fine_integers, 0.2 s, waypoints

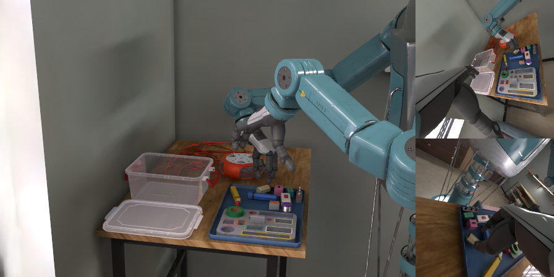R 432 -134 55, -2 2 -100, -72 69 3, 15, tips 15 25 125, 15 68 125, 6 43 74. L 405 216 225, 0 0 -100, -71 71 0, 96, tips 15 36 106, 21 -129 107, 4 -130 108. Base. Camera 320 1250 598, 18 -94 -30, -98 -20 1
43247,-13386,5502,12290,-28770,-353,1543,1523,2518,12467,1545,6777,12533,620,4346,7424,40515,21626,22460,-12021,28997,-25,9600,1500,3634,10593,2110,-12940,10712,398,-13048,10798,0,0,0

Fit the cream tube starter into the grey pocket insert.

43261,-13388,4302,12194,-28890,-277,1566,1459,2509,12446,1506,6841,12554,628,4360,7394,40514,21629,22457,-12022,28996,-22,9600,1482,3666,10655,2108,-12943,10707,402,-13050,10792,-1,-2,0
